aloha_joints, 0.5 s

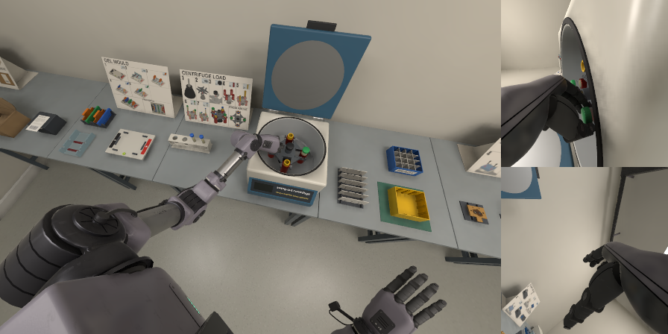R joints -34 17 140 92 20 -115, 414 -302 393, 87 -42 -24, 41 37 83, 96, tips 15 -12 123, 26 105 124, 5 106 125, -16 106 122, -40 102 103. L joints 17 10 82 43 -50 -105, 640 287 188, 73 22 -64, -26 96 4, 28, tips 14 -26 124, 22 -69 125, 5 -68 126, -12 -43 55, -28 -40 51. Torso joints 618. Base. Camera 205 42 930, 32 29 -90, 68 -73 0
[0.291, 0.171, 1.434, 0.743, -0.875, -1.828, 0.29, 0.014, -0.026, 0.124, 0.022, -0.069, 0.125, 0.005, -0.068, 0.126, -0.012, -0.043, 0.055, -0.028, -0.040, 0.051, -0.600, 0.301, 2.451, 1.599, 0.349, -2.000, 1.00, 0.015, -0.012, 0.123, 0.026, 0.105, 0.124, 0.005, 0.106, 0.125, -0.016, 0.106, 0.122, -0.040, 0.102, 0.103, 0.618, 0.000, 0.000, 0.000]

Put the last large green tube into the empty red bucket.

[0.294, 0.168, 1.401, 0.757, -0.853, -1.854, 0.13, 0.015, -0.038, 0.121, 0.022, -0.063, 0.124, 0.005, -0.062, 0.124, -0.012, -0.043, 0.056, -0.028, -0.040, 0.051, -0.600, 0.301, 2.451, 1.598, 0.349, -1.999, 1.00, 0.015, -0.012, 0.123, 0.026, 0.105, 0.124, 0.005, 0.106, 0.125, -0.016, 0.106, 0.122, -0.040, 0.102, 0.103, 0.618, 0.000, 0.000, 0.000]
